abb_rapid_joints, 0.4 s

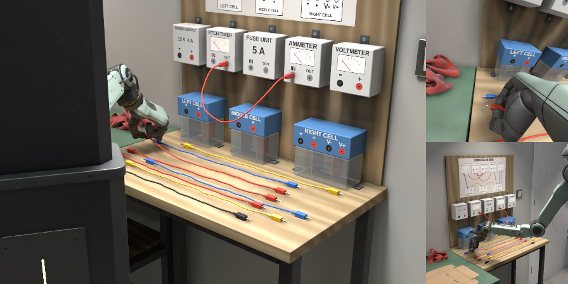R joints 22 22 72 -22 -63 75, 685 -296 30, 36 12 -93, 10 -99 -9, 0, tips 22 42 128, 24 68 130, 8 52 79, -13 49 71. Torso joints 757. Base. Camera -955 -41 592, 91 -26 -33, -27 -96 0
MoveAbsJ [22.4,22.3,71.7,-21.7,-63.0,74.7], vmax, fine, tool0;
g_MoveTo 0.0;
Set_thumb [22.2,41.9,128.2];
Set_index [24.5,68.1,130.4];
Set_middle [8.4,52.1,79.0];
Set_ring [-13.4,49.4,70.6];
Set_torso [757.5];
Set_base [0.0,0.0,0.0];

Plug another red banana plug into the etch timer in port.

MoveAbsJ [19.5,26.8,77.8,-35.4,-84.9,88.8], vmax, fine, tool0;
Set_thumb [24.4,53.9,122.1];
Set_index [27.1,56.1,123.3];
Set_middle [8.4,53.7,76.1];
Set_ring [-13.4,51.6,67.2];
Set_base [0.1,0.0,0.0];
